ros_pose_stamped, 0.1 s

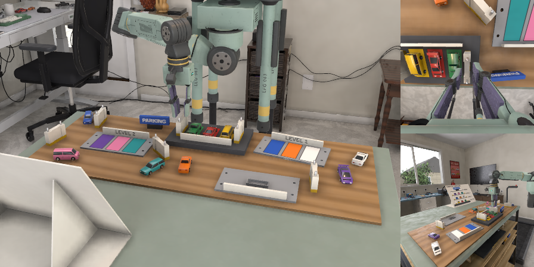R 534 -60 101, -1 3 -100, 0 -100 -3, 22. Base. Camera 1725 356 646, -86 -26 -45, -28 96 -1
pose: {position: {x: 0.5337, y: -0.0600, z: 0.1012}, orientation: {x: -1.000, y: 0.000, z: 0.003, w: 0.017}}
gripper: {position: 0.0224}
base: {forward: 0.0000, left: 0.0000, turn_left: 0.000}

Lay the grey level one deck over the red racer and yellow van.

pose: {position: {x: 0.5331, y: -0.0496, z: 0.1179}, orientation: {x: -1.000, y: -0.023, z: 0.006, w: 0.018}}
base: {forward: -0.0001, left: -0.0001, turn_left: 0.000}
